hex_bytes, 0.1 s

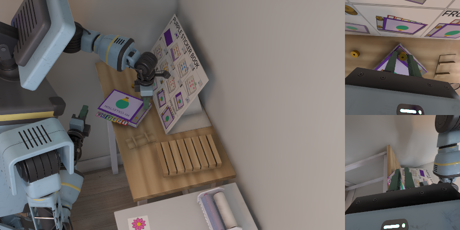R -291 1265 1183, 15 -3 99, 9 -100 -4, 12. L -57 1288 1255, -1 100 1, 11 1 -99, 29. Base. Camera 2154, 3 73 68, 100 -4 0

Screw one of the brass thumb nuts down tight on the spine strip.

800800800800800800E3E7FF7FD80380E806566BBE800800800
